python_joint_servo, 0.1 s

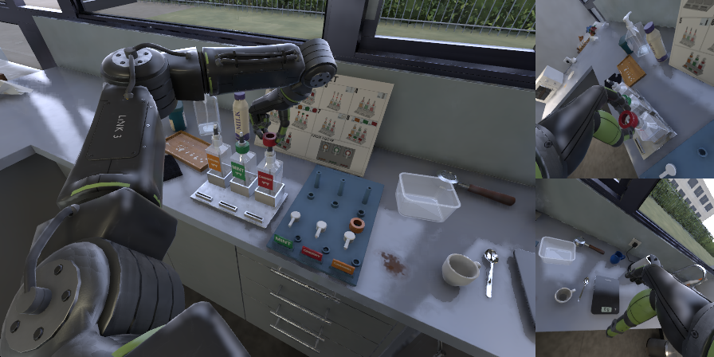R joints 98 23 -61 80 -120 100 -133, 585 -108 372, 0 0 -100, 100 0 0, 96, tips 15 -12 123, 21 106 124, 4 106 125, -13 107 122, -28 104 102. L joints 115 61 -113 89 71 -112 120, 463 481 226, -3 0 -100, 18 -98 -1, 29, tips 14 -25 124, 25 -68 125, 7 -69 125, -10 -43 56, -22 -42 51. Torso joints 449. Base. Head 48 41. Camera 80 65 577, 50 56 -66, 74 -67 0
right.servo_j([1.710, 0.397, -1.062, 1.390, -2.089, 1.749, -2.316])
right.gripper.move(0.096)
right.move_thumb(0.015, -0.012, 0.123)
right.move_index(0.021, 0.106, 0.124)
right.move_middle(0.004, 0.106, 0.125)
right.move_ring(-0.013, 0.107, 0.122)
right.move_little(-0.028, 0.104, 0.102)
left.servo_j([2.002, 1.059, -1.966, 1.562, 1.242, -1.952, 2.100])
left.gripper.move(0.029)
left.move_thumb(0.014, -0.025, 0.124)
left.move_index(0.025, -0.068, 0.125)
left.move_middle(0.007, -0.069, 0.125)
left.move_ring(-0.010, -0.043, 0.056)
left.move_little(-0.022, -0.042, 0.051)
torso.move(0.449)
base.move(0.000, 0.000, 0.000)
head.move(0.840, 0.712)

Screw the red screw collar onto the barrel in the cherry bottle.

left.servo_j([1.957, 1.012, -1.975, 1.474, 1.273, -1.956, 2.040])
left.gripper.move(0.013)
left.move_thumb(0.016, -0.052, 0.115)
left.move_index(0.022, -0.054, 0.121)
left.move_middle(0.006, -0.055, 0.120)
left.move_ring(-0.010, -0.044, 0.055)
left.move_little(-0.021, -0.041, 0.052)
